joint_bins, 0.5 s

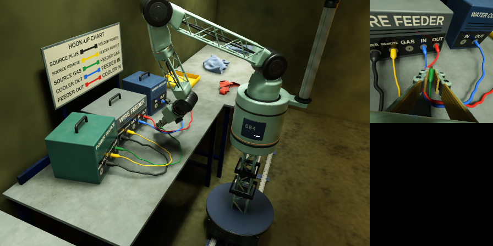R joints 50 61 144 45 -57 25, 223 -536 85, -26 -61 -75, -93 36 2, 16. Torso joints 333. Base. Camera 1498 154 1006, -78 -33 -53, -41 91 4

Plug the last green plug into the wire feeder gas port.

145 128 124 73 112 93 12 128 128 128 128
